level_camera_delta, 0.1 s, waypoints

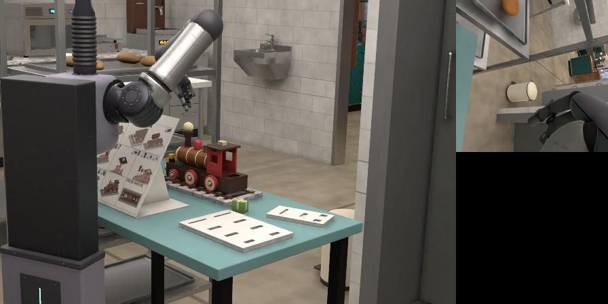R -123 365 2254, 36 93 -4, 11 0 99, 34, tips 13 7 105, 13 72 106, 5 36 62, -9 34 55. Base. Camera 615, 1 22 97, 100 -2 0

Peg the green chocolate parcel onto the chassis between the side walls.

R498500502500500500499t500500500i500499500m501500499r500500500 B484468485
